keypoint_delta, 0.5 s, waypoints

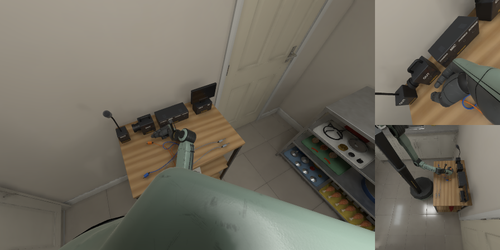R -199 748 492, -92 39 -5, 16 50 85, 5, tips 19 39 149, 21 73 150, 8 53 90, -13 48 80. Base. Head -71 53. Camera 1694, 0 80 60, 100 0 0

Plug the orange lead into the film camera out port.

R485496493542569484531549503t500496500i499505500m500500500r500500500 B500500500
